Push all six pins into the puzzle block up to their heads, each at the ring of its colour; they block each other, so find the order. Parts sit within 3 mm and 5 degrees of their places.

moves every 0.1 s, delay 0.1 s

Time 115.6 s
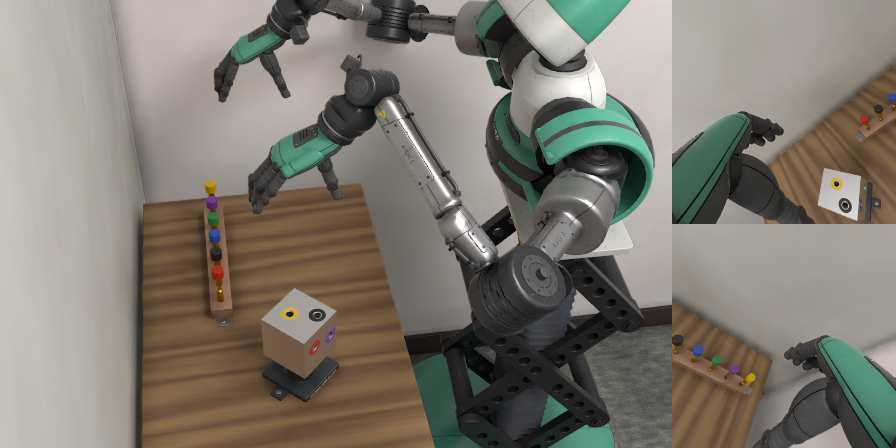C542 R465734601501600500400501493096t515488623i521606624m504606625r487607622l472604602e531729662 L489715504500600500600501508096t515512623i521394624m504394625r487393622l472396602e561709449

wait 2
Ri501500500r500489501l500498501
Ri502500500m501500500r500458494l502476507
Rm502500500r502437467l506446496
Rm502500500r503451448l507440468
Ri501500500r502479458l505464455
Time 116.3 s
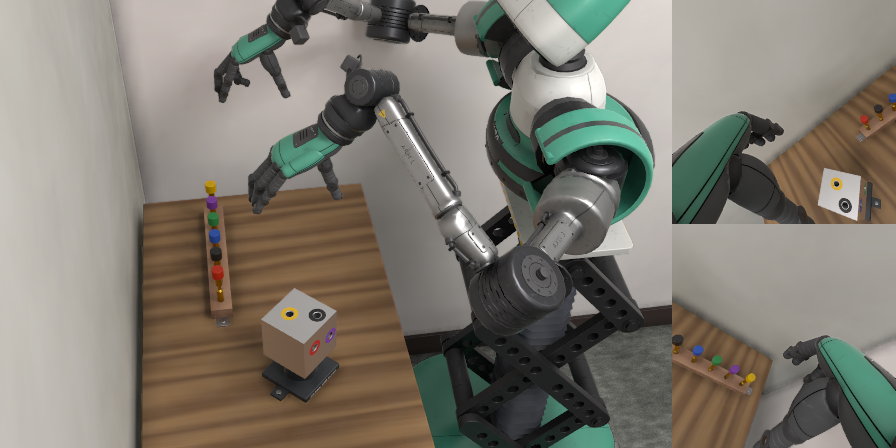C542 R465734601501600500400501493096t515488623i523606624m506606625r489542589l477548596e531729662 L489715504499600500600501508096t515512623i521394624m504394625r487393622l472396602e561709449

Rl501490466
Rl500501485
Rr500500498
R500497500r500500498l500501497e501494502 L501497500
R501491500r500500498e503481506 L501491500e496500503
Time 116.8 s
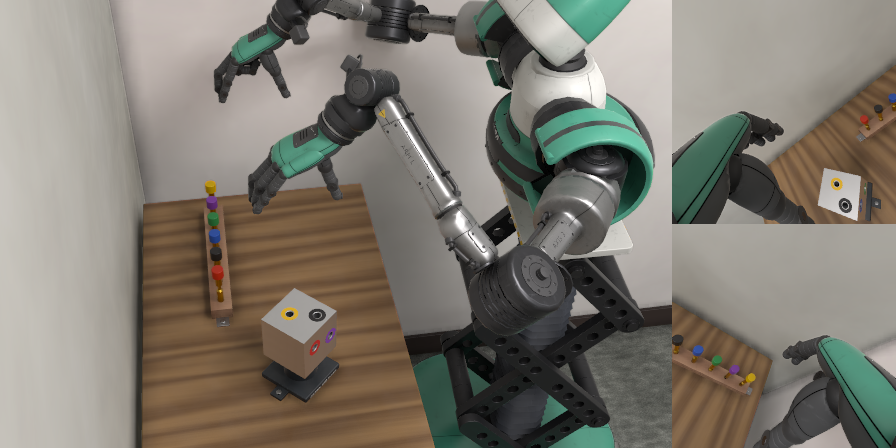C542 R465734601501600500400501493096t515488623i524605624m506606625r490539569l478539561e531728662 L489715504500600500600500508096t515512623i521394624m504394625r487393622l472396602e562708449

R501482500r500500498e505468508 L501482501e494496505
R501475501l501500500e506463507 L501476501e493492507
R501470501r500501499e505461504 L501470500e494486507
R501474500r500501499e505466503 L501474500e496485506
R500477500e505469503 L500477500e498484505
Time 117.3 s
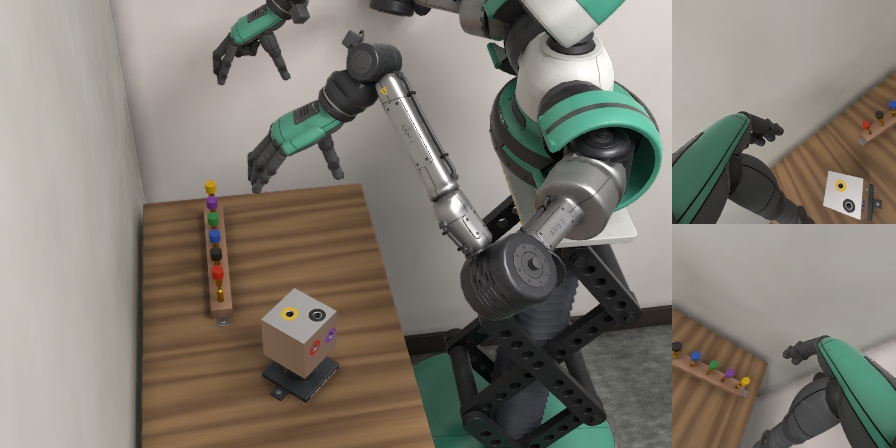C542 R465721601501600500400501493096t515488623i524605624m506606625r490540567l479539560e534711664 L490703504499600500600501508096t515512623i521394624m504394625r487393622l472396602e558703452

R500479500e505470502 L499479500e499483504
R499477500e504469502 L499478500e499482504
R500477500e504470502 L500477501e498483504
R500477500e503471502 L500477501e497484505
R500480500e503474502 L500480501e497486505
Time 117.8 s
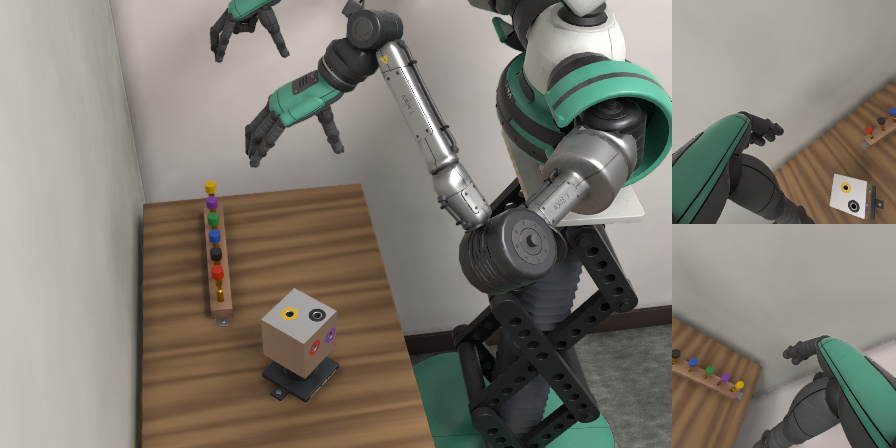C542 R465710601501600500400501493096t515488623i524605624m506606625r490540567l479539560e536696665 L490691504499600500600501508096t515512623i521394624m504394625r487393622l472396602e557695454

R500485500e503476502 L499485500e499489504
R499491500e503481503 L499491500e499495503
Le499500502
hold
hold
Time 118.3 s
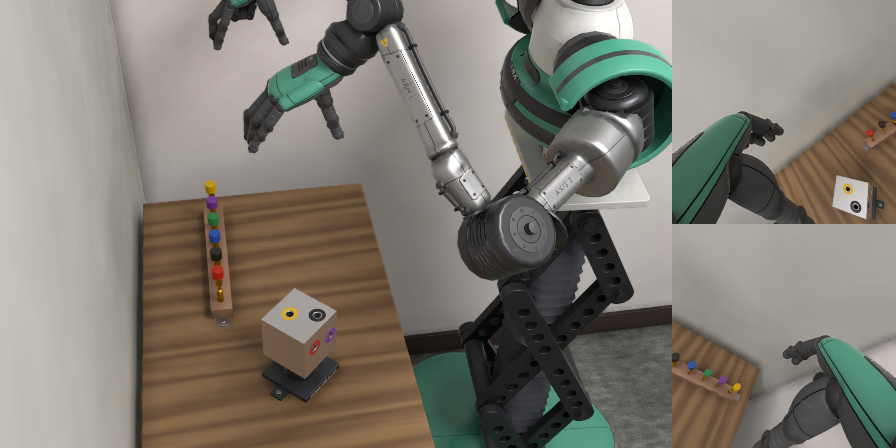C542 R465706601501600500400501493096t515488623i524605624m506606625r490540567l479539560e537688666 L489688504500600500600500508096t515512623i521394624m504394625r487393622l472396602e557692456

hold
hold
hold
B499504503
B498512508
B497522515
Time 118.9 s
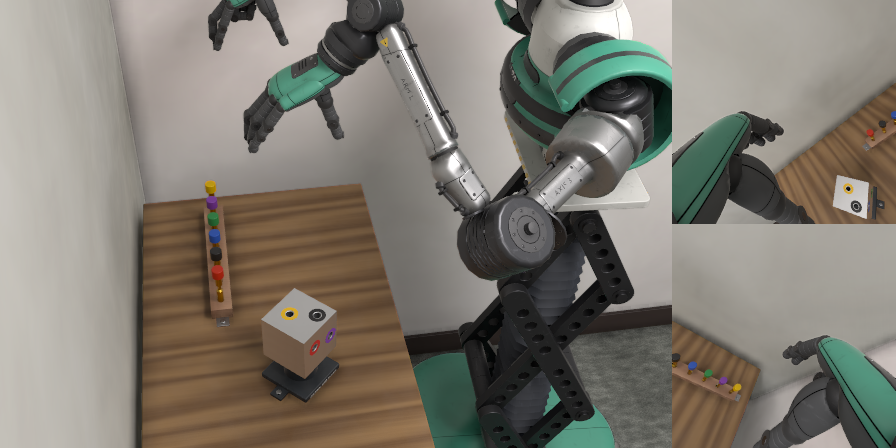C542 R465706599501600500400501492096t515488623i524605624m506606625r490540567l479539560e536688664 L490687503500600499600501509096t515512623i521394624m504394625r487393622l472396602e558692454

B495531521
R502498492 B493539527
B492545531
B492549533
B491551535
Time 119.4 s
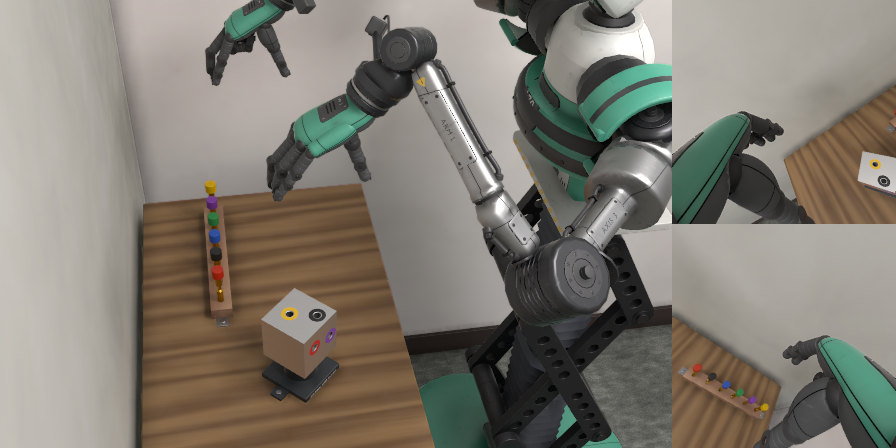C542 R468706565501600500401501483096t515488623i524605624m506606625r490540567l479539560e532688638 L502687471499600500598501518096t515512623i521394624m504394625r487393622l472396602e574692431

B490552536
B490552537
B491550535
B492547532
B493541528
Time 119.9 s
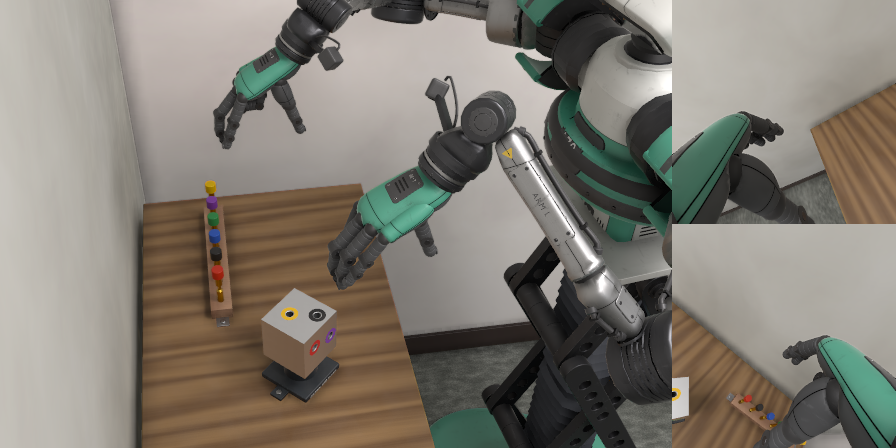C542 R476706527501600500404501472096t515488623i524605624m506606625r490540567l479539560e531688610 L520687438499600500596501529096t515512623i521394624m504394625r487393622l472396602e594692408

B494534524
B496526518
B497517512
B499508505
hold
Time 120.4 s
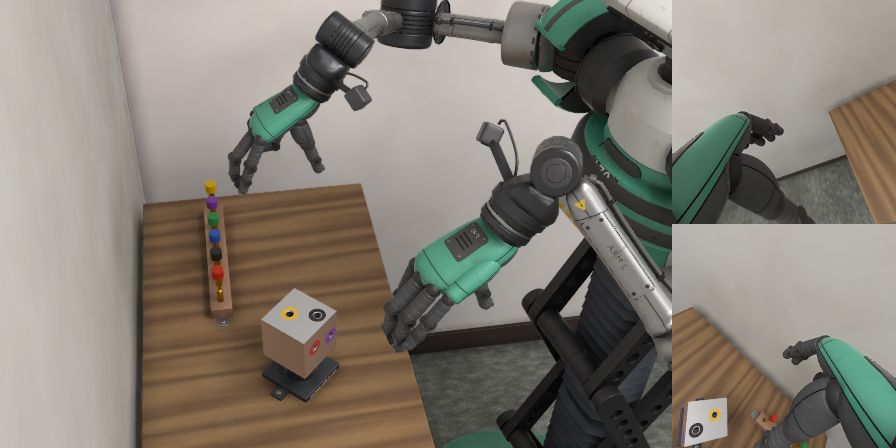C542 R483706504501600501406501465096t515488623i524605624m506606625r490540567l479539560e533688588 L533687418499600500593501536096t515512623i521394624m504394625r487393622l472396602e611692392

hold
hold
hold
hold
hold
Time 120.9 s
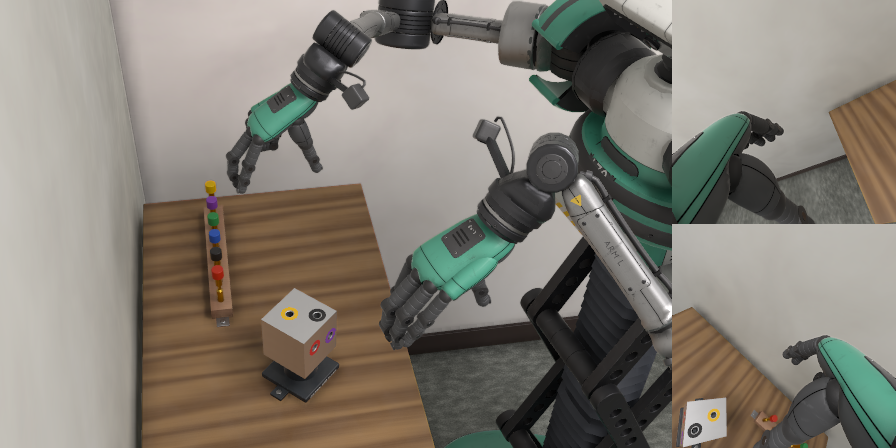C542 R482706505501600500406501465096t515488623i524605624m506606625r490540567l479539560e533688588 L532687419500600500593501536096t515512623i521394624m504394625r487393622l472396602e610692392

R501500498499500499500
R502503496497500498500
R504506490493500495500
R508509482488501492500e500505499
R511511474484502488500e500506499
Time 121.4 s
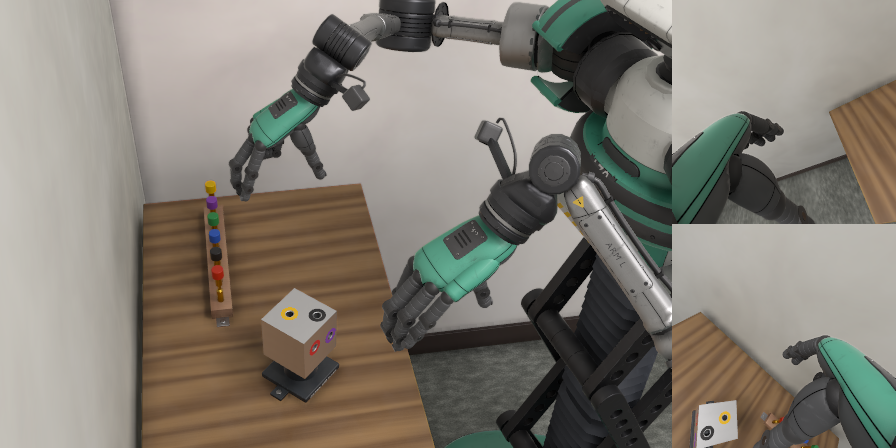C542 R484708500507599491406503466096t515488623i524605624m506606625r490540567l479539560e533690587 L532687419500600500593501536096t515512623i521394624m504394625r487393622l472396602e610692392

R515512468480502484500e500508498
R519511463476503480500e501513499
R521507460472506476500e501512499
R521503458469509471500e501515497
R520496457466512465500e502517498
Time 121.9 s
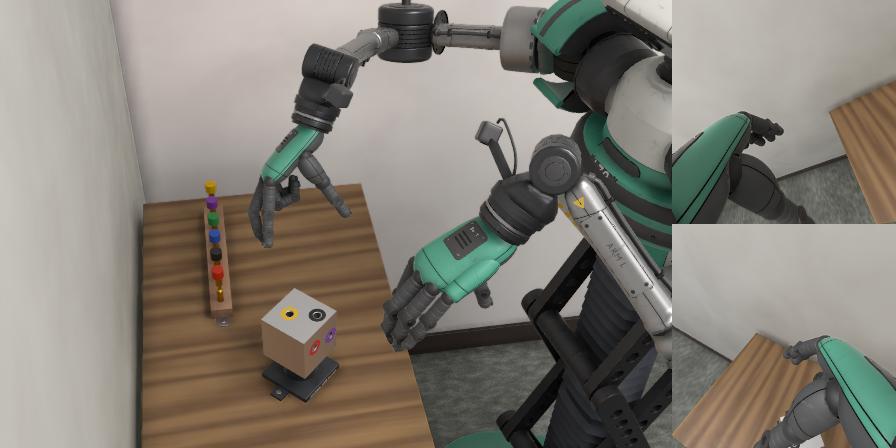C542 R494712480537578450408524468096t515488623i524605624m506606625r490540567l479539560e533695586 L533687419499600500593501536096t515512623i521394624m504394625r487393622l472396602e610692392

R516489459464515459500e503520498
R509483463462518454500e504521498
R499477469461520449500e505522498
R487472477461522445500e506523498
R473471488460523443500e507524497
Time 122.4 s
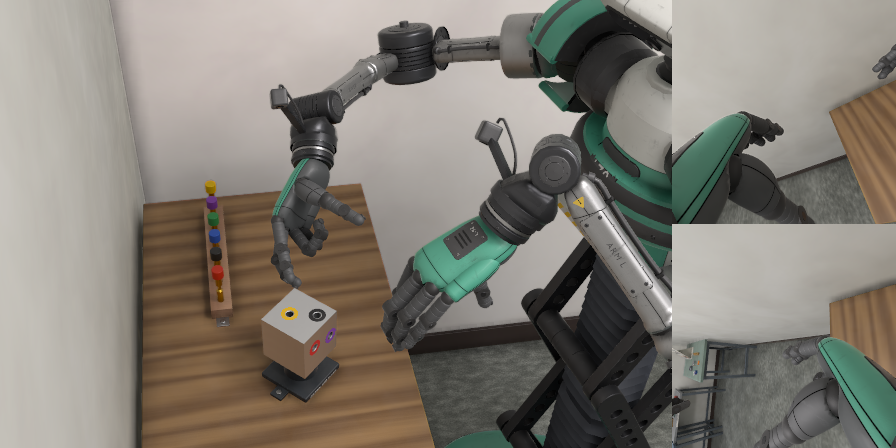C542 R496699461543491410436568463096t515488623i524605624m506606625r490540567l479539560e535705585 L533687419499600500593501536096t515512623i521394624m504394625r487393622l472396602e610692392

R461472500459524442500e508525498
R452475512459524442500
R448479524458524444500
R446482535457524447500
R449487546456525451500
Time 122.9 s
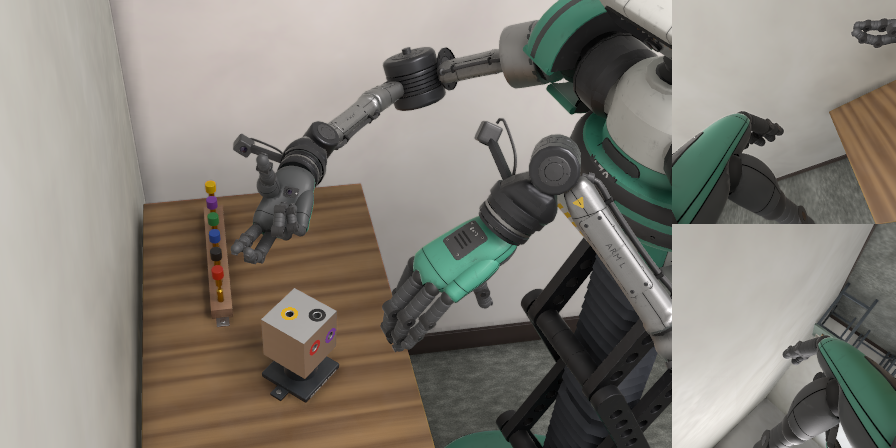C542 R470685470462427443485565426096t515488623i524605624m506606625r490540567l479539560e539717583 L533687419499600500593501536096t515512623i521394624m504394625r487393622l472396602e610692392

R453493556455525454500
R458502565455525457500
R464513573455525458500
R470527579454525458500
R477542585453526457500e518520504
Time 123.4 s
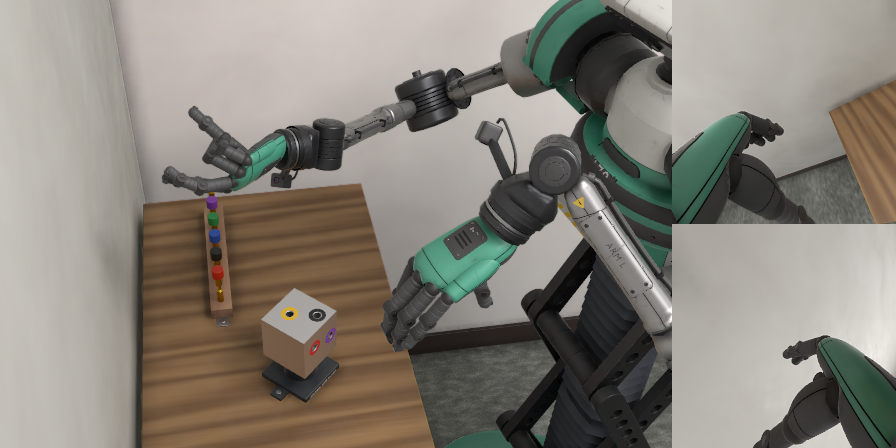C542 R447690506408467521476507403096t515488623i524605624m506606625r490540567l479539560e546728583 L533687419499600500593501536096t515512623i521394624m504394625r487393622l472396602e610692392

R486557588451527456500e519517508
R496566588449528457500e520516512
R507571583449529459500e521515513
R517567575452530463500e521513515
R524557564456530468500e519509516
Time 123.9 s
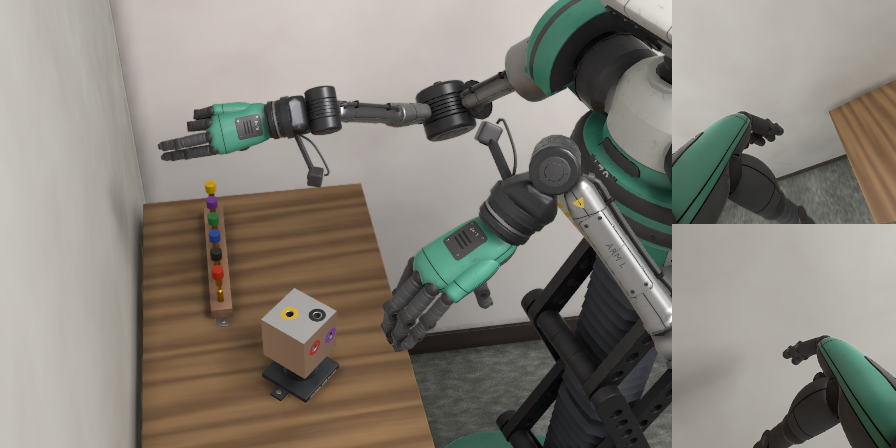C542 R448727549438564546425470441096t515488623i524605624m506606625r490540567l479539560e556736589 L533687419499600500593501536096t515512623i521394624m504394625r487393622l472396602e610692392

R528547554461529472500e518506515
R529538544467526476500e516504514
R528529537472524479500e514502513
R526522530477521482500e512502511
R522515524482518486500e509501509
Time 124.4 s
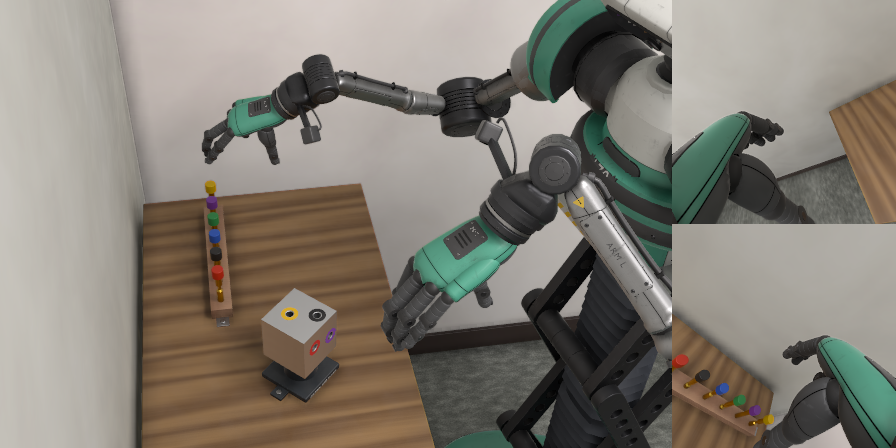C542 R463746568483597518402485491096t515488623i524605624m506606625r490540567l479539560e563738595 L533687419499600500593501536096t515512623i521394624m504394625r487393622l472396602e610692392

R518511517486514489500e507500507
R513507512490510492500e505500505
R508503507494506495500e503500503
R504501503
R501500501500501499500
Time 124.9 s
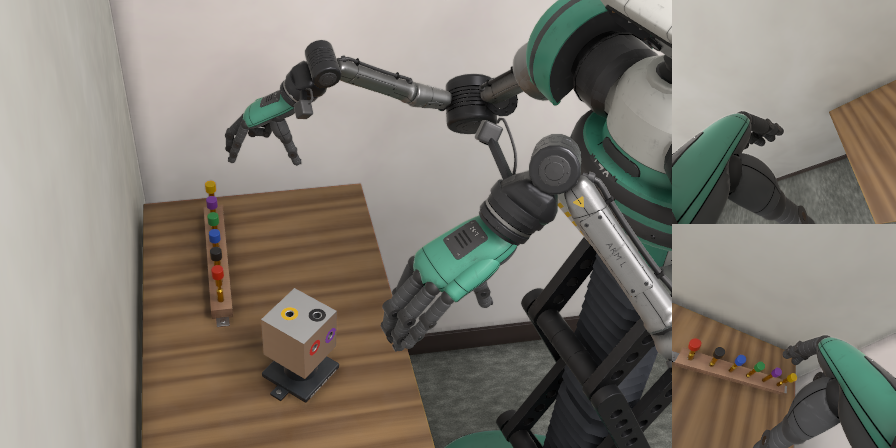C542 R471750574500600500401500512096t515488623i524605624m506606625r490540567l479539560e567738598 L533687419499600500593501536096t515512623i521394624m504394625r487393622l472396602e610692392

hold
hold
R494506501500499500500t500501500i500497501m500499500 L501504497
R488514501500498500500t500506501i500490501m500493500 L502509493e512499495
R481521501500497500500t500512501i500486501m500488500 L502515487500499500500e520498492
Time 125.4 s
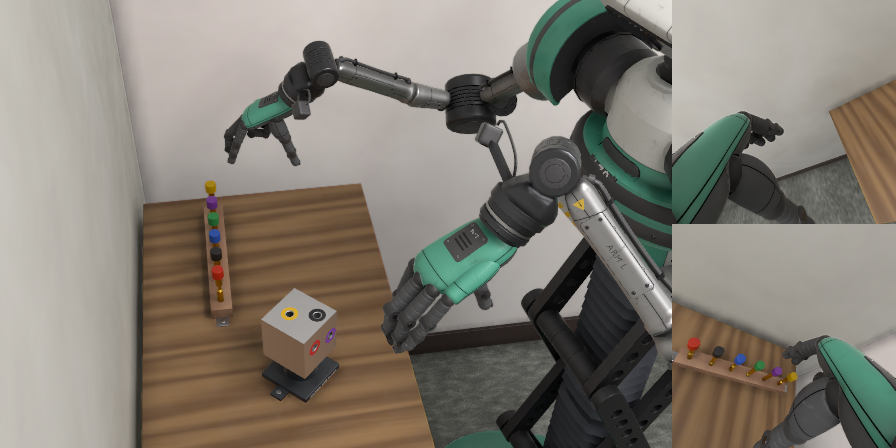C542 R469753574500600500401500511096t515490623i524601626m506604625r490540567l479539560e566738598 L533689418500600500593501536096t515512623i521394624m504394625r487393622l472396602e612692391

R477524502500496500500t500515501i500488500m500488500 L503519482500498500500e523501492
R473528503500496501500t500512500i500490500m500488500 L503523479e524504493
R472530503500496501500t500512500i500489500m500488500 L503525479501498500500e524507494
R471532503500496501500t500513500i500489500m500488500 L504525479
R470531503500495501500t500512500i500489500m500488500 L504524479500498500500
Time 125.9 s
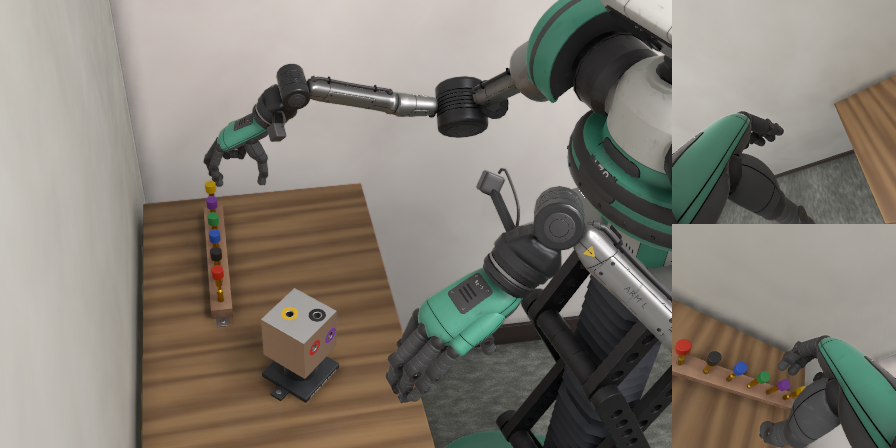C542 R457766575501600500400501505060t515509624i524582626m506585625r490540567l479539560e562737595 L534699409500600500592500538096t515512623i521394624m504394625r487393622l472396602e622693388

R472530503501495501500t500510500m500488500 L504523479
R474527503501496501500t500507500i500494500m500495500 L503522481500498500500e518507498
R478522502500497501500t500502500i500496500m500495500 L502517485e513505499
R483517502500498501500t500499500i500499500m500499500 L502512490e508504500
R490510501t500505499i500496499m500496499r500500499l500500499 L501506494
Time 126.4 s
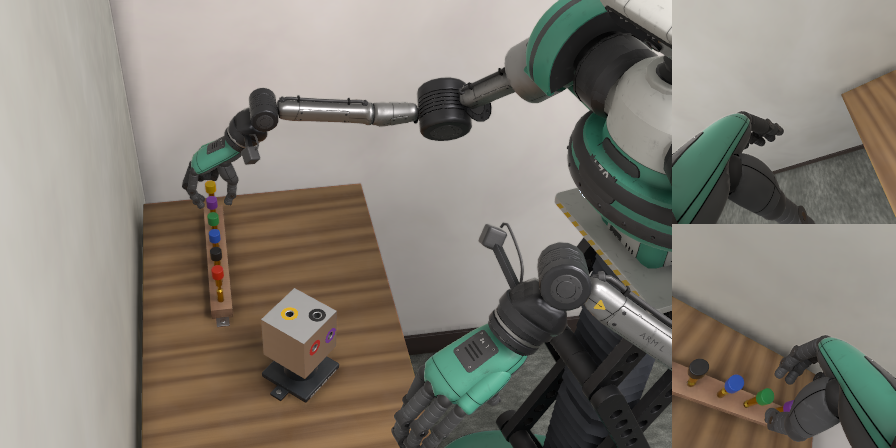C542 R444780577501600500400501498036t515520625i524571626m506572625r490540567l479539560e552733586 L536710400500600500591500540096t515512623i521394624m504394625r487393622l472396602e632697386

Rt500502500i500499500m500499500l500499500
Rt500504499i500498499m500498499l500500499
Rt500499500i500501500m500501500l500500501
hold
Rm500501501
hold
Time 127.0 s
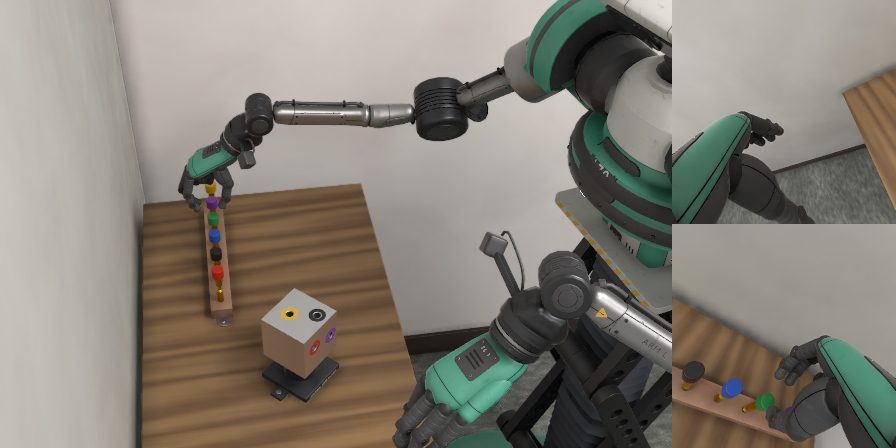C542 R443781577500600500400500498033t515523624i524570625m506571625r490540566l479539560e551733586 L536710399500600500591500540096t515512623i521394624m504394625r487393622l472396602e632697386

R499499501 L500499501
hold
hold
hold
R502504501 L500500500
R503509502
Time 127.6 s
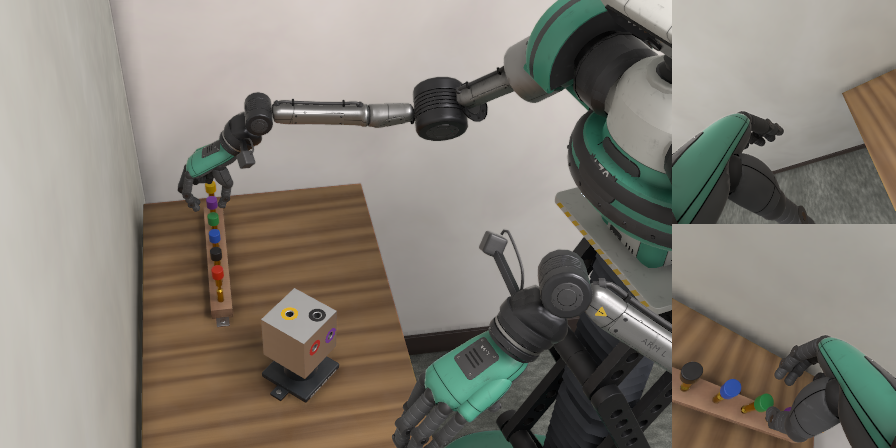C542 R443781578500600500400500498033t515523624i524570625m506571626r490540566l479539560e551733586 L536710399500600500591500540096t515512623i521394624m504394625r487393622l472396602e632697386

R503514502
R502515501t500502500i500498500m500497499
R501515501t500504500i500496500m500494499
R500512500500499500500i500496500m500495500
R500509500t500504500i500496500m500496500
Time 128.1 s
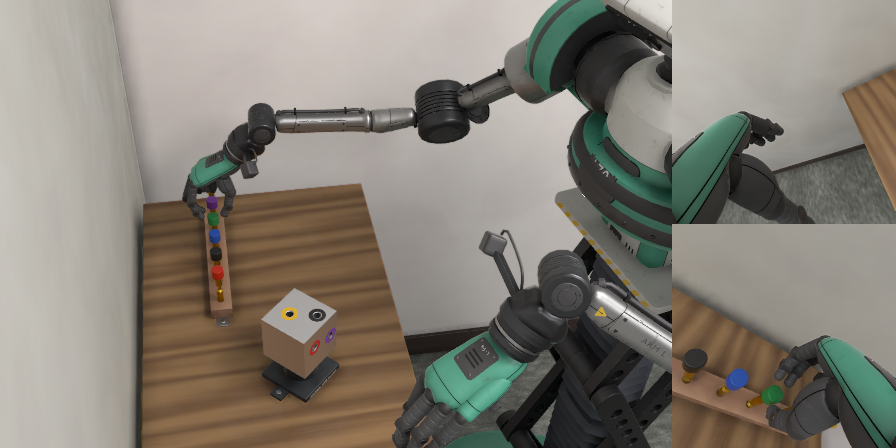C542 R444789578500600500400500497026t515526624i524567625m506566625r490540566l479539560e552734585 L536710399500600500591500540096t515512623i521394624m504394625r487393622l472396602e632697386

R500505500t500503500i500496500m500496500
Rt500503500i500496500m500495500
R500500500t500503500i500496500m500496500
Rt500504500i500495500m500496500
Rt500499500i499500500m500496500
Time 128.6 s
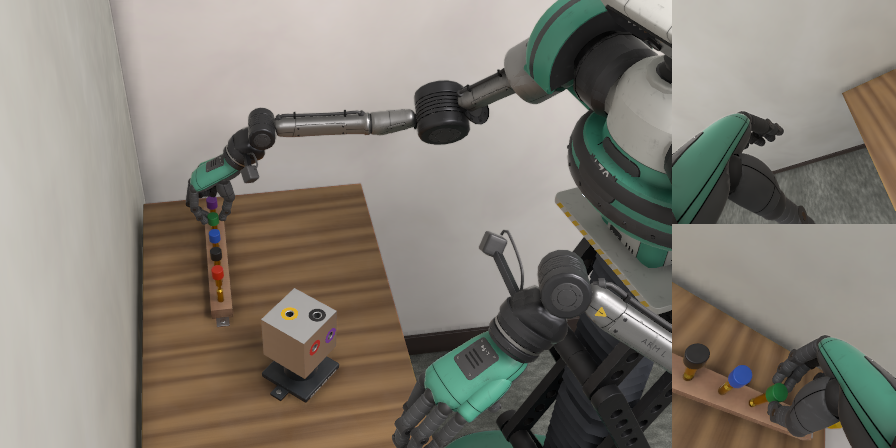C542 R444790578500600500400500497017t515529624i524562626m506560625r490540566l479539560e551734584 L536710399500600500591500540096t515512623i521394624m504394625r487393622l472396602e632697386

Ri500501500m500495500
Rt500504499i500497499m500499499l500500499
Rt501513497i500493498m500498498r500500498l500500498
Rt501514497i499493498m500498498r500500497l501500497
Rt501514496i499493498m500495498r500500497
